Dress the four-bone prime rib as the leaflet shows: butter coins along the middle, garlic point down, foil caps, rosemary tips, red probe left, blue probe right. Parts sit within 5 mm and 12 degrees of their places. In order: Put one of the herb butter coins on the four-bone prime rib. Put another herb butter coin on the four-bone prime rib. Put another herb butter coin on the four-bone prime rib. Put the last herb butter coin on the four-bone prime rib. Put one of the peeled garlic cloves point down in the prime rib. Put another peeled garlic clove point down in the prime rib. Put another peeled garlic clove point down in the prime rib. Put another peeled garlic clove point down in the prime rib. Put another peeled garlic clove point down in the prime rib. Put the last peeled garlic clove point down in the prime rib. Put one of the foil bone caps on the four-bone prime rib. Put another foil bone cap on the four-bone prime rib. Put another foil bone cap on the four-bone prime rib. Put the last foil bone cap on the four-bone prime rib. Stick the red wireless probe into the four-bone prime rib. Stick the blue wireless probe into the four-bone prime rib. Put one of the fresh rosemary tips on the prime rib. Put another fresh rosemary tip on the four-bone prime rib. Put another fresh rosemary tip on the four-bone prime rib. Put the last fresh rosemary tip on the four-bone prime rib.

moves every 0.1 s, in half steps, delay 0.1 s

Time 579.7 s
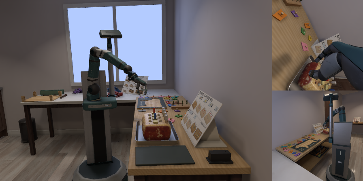C511 R515581648502593463600500505018t515524624i515570626m506544574e412493695

B500500578
B500500579
B500500579
B500500576
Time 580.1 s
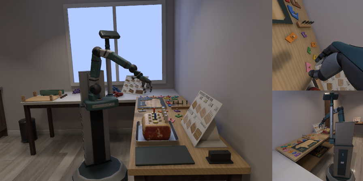C511 R528581678510593464596500528018t515524624i515570626m506544574e417493699

B500500573
B500500567
B500500561
B500500553
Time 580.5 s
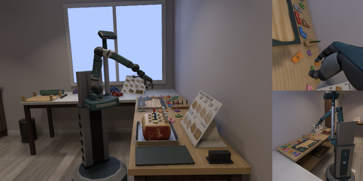C511 R532581705518593467588500547018t515524624i515570626m506544574e419493703

B500500543
B500500532
R499500498 B500500521
B500500510
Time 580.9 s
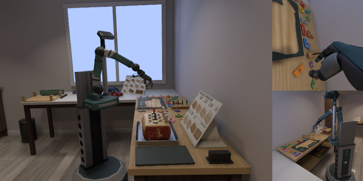C511 R533581718521593469583500556018t515524624i515570626m506544574e420493705

R501500497
hold
hold
hold
R523502501500500500500
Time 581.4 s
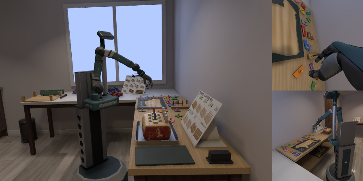C511 R533581719521593469583500556018t515524624i515570626m506544574e421493705

R549506503
R575518505
R590526507500502500500
R593536505
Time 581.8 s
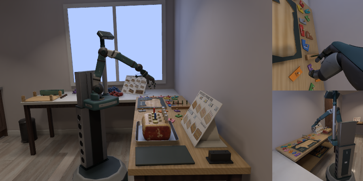C511 R545583720520593469583501556018t515524624i515570626m506544574e435497707

R593544505
R591550509
R588552508
R588554508
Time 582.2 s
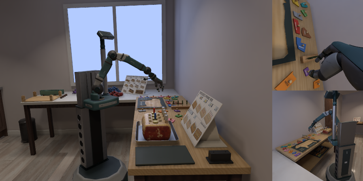C511 R565593721520593469583501555018t515524624i515570626m506544574e455506709

R589554505
R590554507501502497500
R585552507
R568540505
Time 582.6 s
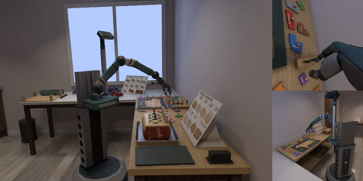C511 R584605723519593469584501554018t515524624i515570626m506544574e472521711

R545528503
R522512502
R507504501
hold
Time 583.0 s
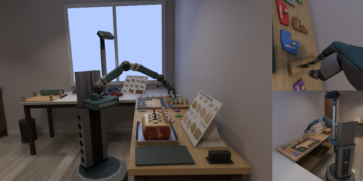C511 R592610723520593469584500554018t515524624i515570626m506544574e477528712

hold
hold
hold
R501512502
R503526501
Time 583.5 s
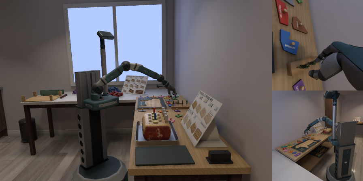C511 R592610723520593469584500554018t515524624i515570626m506544574e478528712

R502538499
R502538499
R500530500
R498518501
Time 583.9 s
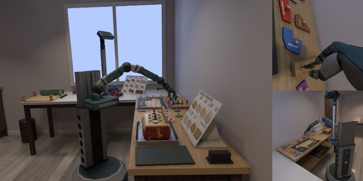C511 R593618723520593469584500554018t515524624i515570626m506544574e480531712

hold
hold
R500500500
Rt500506500i500494500
hold
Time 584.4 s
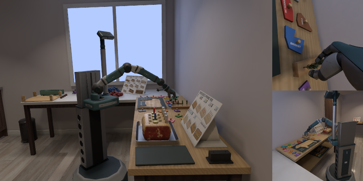C511 R593619723520593469584500554017t515525624i515569626m506544574e480532712

Ri500494500
Rt500505500i500493500
Rt500504500i500493500
Rt500504500i500493500
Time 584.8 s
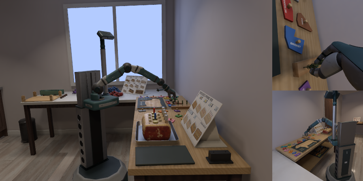C511 R593619723520593469584500554006t515532625i516561626m506544574e480532712

Rt500505500i501493500
Rt500504499i501495498m500500499
Rt501507498i502492497m501500497
Rt501507497
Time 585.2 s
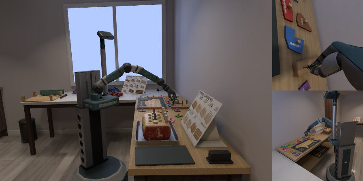C511 R593619723520593469584500554004t515532625i516558626m506544573e480532712

Rt501511497i501491497m500500497
Rt501510498i501491498m500500497
Rm500500497
hold
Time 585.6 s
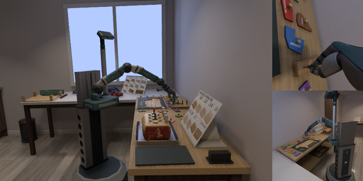C511 R593619723520593469584500554003t515533625i516558626m506544570e480532712

Rm500500497
R500494500
R500484500
R498468496m500500497
R496454493
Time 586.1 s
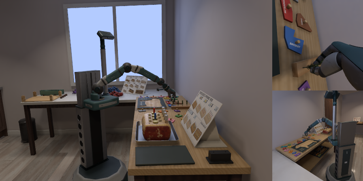C511 R593617723520593469584500554003t515533625i516558627m506544567e479530712

R491448478500504500500
R480450454500508500500
R472450434500510500500
R468446422500512500500
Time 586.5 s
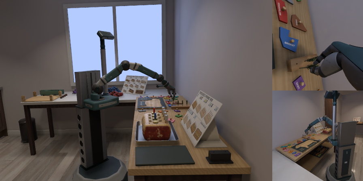C511 R590606717520593468586500551003t515533625i516558627m507544564e473522708

R466444418501512502500
R464444415499514503500
R465444412500514500500
R465444412500514500500
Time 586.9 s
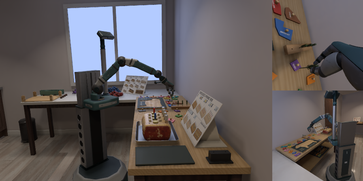C511 R582594699516593466590500543003t515533625i516558627m507544564e465513702

R466446414499514503500
R465444412499514503500t503509497m500501500
R465446412500516500500
R462446411500516500500
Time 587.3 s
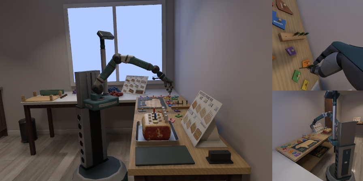C511 R575582681512593465594500533003t515533625i516558627m507544564e457507697

R463452409500516500500
R462460407498516501500
R460468403498518501500
R458476400500518500500
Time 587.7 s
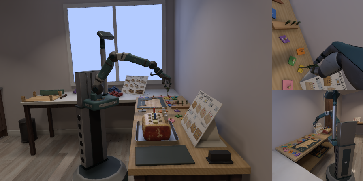C511 R566573662508593463598500521003t516533625i516558627m507545564e450504693

R459486397500518500500
R459494397500518500500
R457498398500520500500
R456500399500518500500
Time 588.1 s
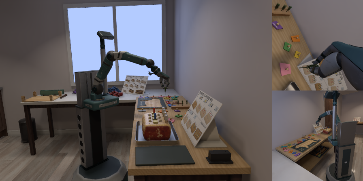C511 R558570641503593463600500507003t516533625i516558627m507545564e447503687

R457500398498518501500
R457500398500518500500
R457500396500520500500
R456500399500518500500t500509498
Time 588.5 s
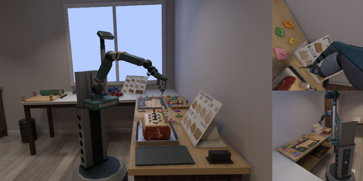C511 R549570620498593463600500493003t516533625i516558627m507545564e446504681

R457500398498518501500
R457500398498518501500
R455500397500518500500
R456500399500518500500
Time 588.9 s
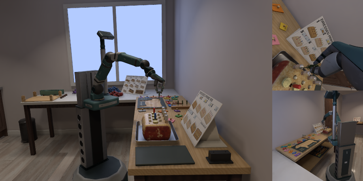C511 R540570599492593464598500479003t516533625i516558627m507545564e446507673

R456500399498516501500
R456500399498516501500
R456498399497516499500
R456500399499516498500
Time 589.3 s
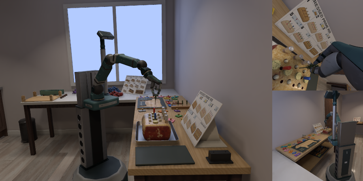C511 R531570578487593465595500467003t515533625i516558627m507545564e447513664

R457506401500516500500
R458516403500514500500
R461538414498512501500
R469566433497508499500
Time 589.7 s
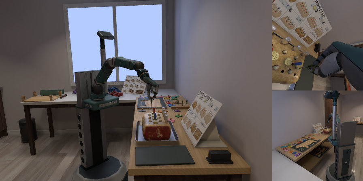C511 R522573557484593467590500457003t515533625i516558627m507545564e449523652

R479574457497506499500
R491562480
R495540496
R498516501500500500500
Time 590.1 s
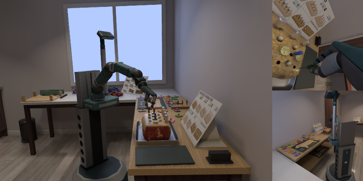C511 R519587549483593467589500454003t515533625i516558627m507545564e449527648

hold
R500500500
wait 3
R502500499
hold
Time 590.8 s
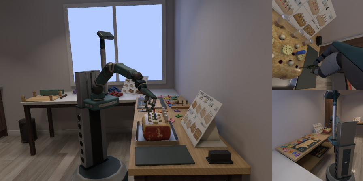C511 R519588549483593467589500454003t515533625i516558627m507545564e449527648

hold
Rt502509498
hold
hold
R502504499
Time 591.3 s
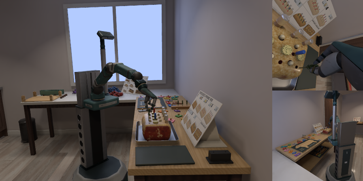C511 R519588549483593467589500454003t516533625i516558627m507545564e449527648

R504508498
R506510499
R506508499
R503508501
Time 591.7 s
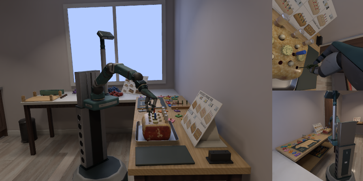C511 R520590549483593467589500454003t516533625i516558627m507545564e450529647

R500508500
R500508500
R500510500
R500510500
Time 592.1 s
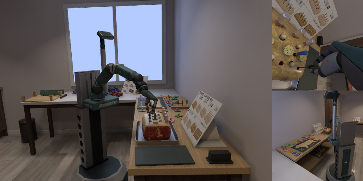C511 R520591549483593467589500454003t516533625i516558627m507545564e450529647

R500510500
R500510500
R500508500
hold
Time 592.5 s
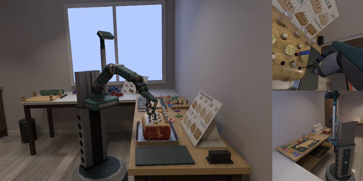C511 R520594549483593467589500454003t516533625i516558627m507545564e450529647

hold
R498502501
R496512502
R494520501
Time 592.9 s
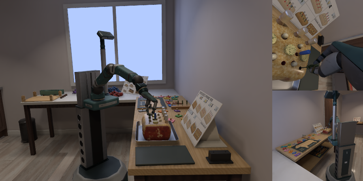C511 R520594549483593467589500454003t516533625i516558627m507545564e450529647

R496518500
R496514500t501507498i500493498
Rt500502499i500498499
Rt500499500i500501500
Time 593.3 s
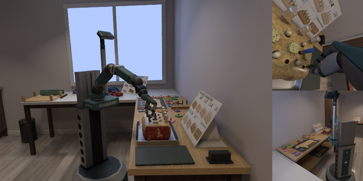C511 R519598549483593467589500454004t516533625i516558627m507545564e450529647

Rt500497500i500503500
Rt500495500i500505500
Rt500491500i500511499m500500502
Rt499495499i499508499m500499506
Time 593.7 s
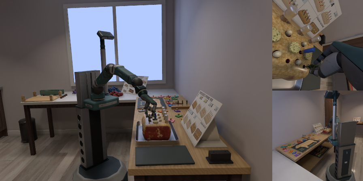C511 R519598549483593467589500454008t516530625i516560626m507545564e450529647

Rt499499499i499504499m500500505
Rm500501504
Rt500502500i500498500m500500502
Rm500500502
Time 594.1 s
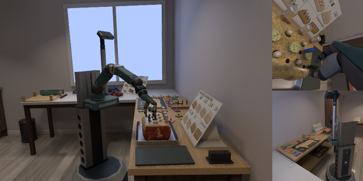C511 R519598549483593467589500454015t515527624i515567626m507545571e450529647

Rm500500502
Rm500500502
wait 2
R500488500m499499501
R501472502t500497500i500503500
R502454504m500500501
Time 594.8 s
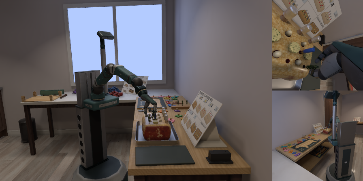C511 R519596549483593467589500454013t515527624i515566626m506544573e450529647

R507446512500498500500m500500501
R522460545500492500500
R538480580500488500500
R547492597500486500500
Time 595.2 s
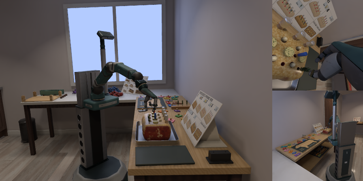C511 R522587556484593466590500457018t515524624i515569626m506544574e449522653

R548498599500484500500
R547502597501484502500
R548504599501484502500
R551506600500484500500
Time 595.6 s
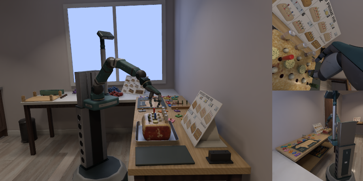C511 R532587577488593464595500468018t515524624i515569626m506544574e450515664

R551510600502484499500
R551512600502482499500
R549514601500482500500
R549516601501482502500
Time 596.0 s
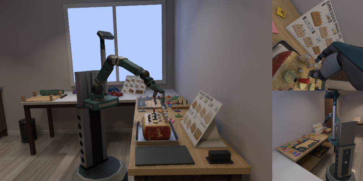C511 R542589598493593463598500481018t515524624i515569626m506544574e451511672

R549514601501482502500
R548516599502482499500
R549516601502482499500
R549516601500482500500
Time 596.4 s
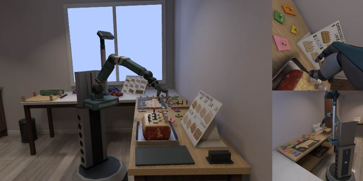C511 R552593619498593462600500494018t515524624i515569626m506544574e454510679

R549518601500482500500
R549516601500482500500
R549516601500482500500
R549516601500482500500
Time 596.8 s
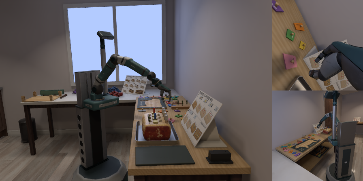C511 R563596640503593462600500508018t515524624i515569626m506544574e458511685

R548516599500482500500
R549514601500482500500
R547516602500482500500
R547516602502482499500
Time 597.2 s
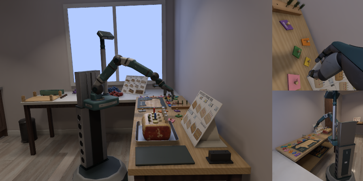C511 R573600661508593463598500522018t515524624i515569626m506544574e464514691

R546516600502484499500
R548514599502484499500
R549516601500482500500
R547516602499482498500
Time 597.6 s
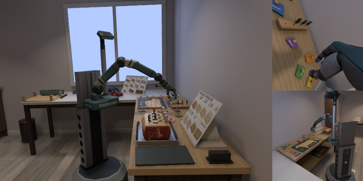C511 R583603682512593465594500534018t515524624i515569626m506544574e471520697

R546516600499484498500
R546516600502484499500
R546516600502486499500
R546516600502486499500
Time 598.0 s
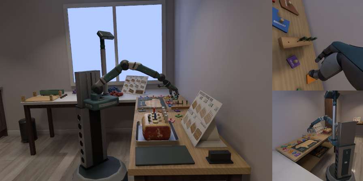C511 R594607703516593466589501545018t515524624i515569626m506544574e478528705

R544514597500486500500
R536512576499488498500
R524508553501492497500
R510504528
